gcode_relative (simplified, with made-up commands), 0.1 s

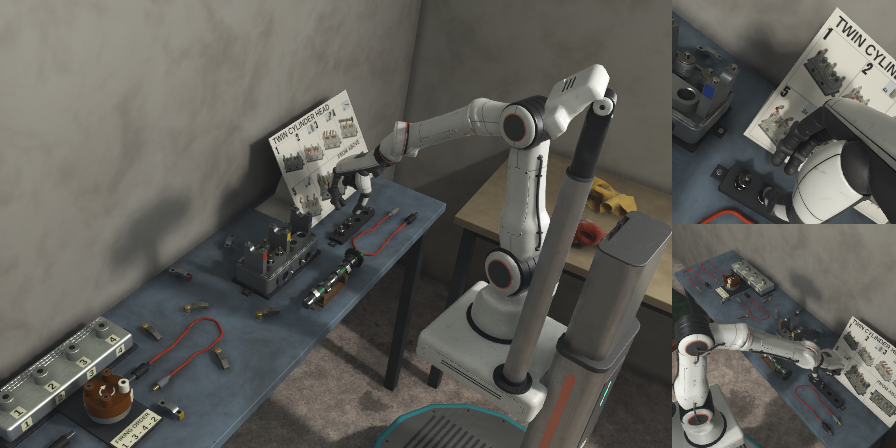R 597 -48 938, -1 1 -100, 99 14 -1, 30, tips 22 41 176, 34 92 178, 9 92 177, -14 57 93, -30 56 84. Base. Camera -415 1390 2146, 48 -65 -59, -76 -64 9

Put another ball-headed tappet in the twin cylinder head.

G91 G1 X-1.1 Y-4.3 Z-16.8 A0.0 B0.0 C0.0 S27.7
M100 (thumb) -0.2 2.7 0.3
M100 (index) 0.0 -3.1 0.0
M100 (middle) 0.0 -1.1 0.0
